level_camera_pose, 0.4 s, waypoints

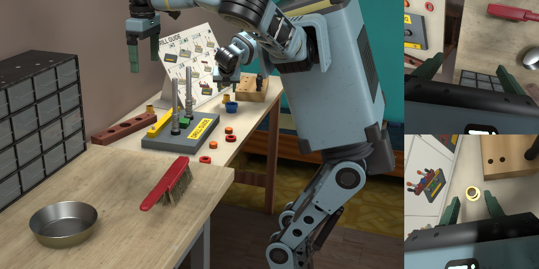R 105 713 2122, 5 81 59, 100 1 -8, 51. L -151 382 1358, 0 100 0, -35 0 -94, 110. Base. Camera 786, 0 40 92, 100 0 0
R526678780505581559600501492051 L462595590500600500465500406110 B500500500

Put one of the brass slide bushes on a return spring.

R527689786506581559599501489051
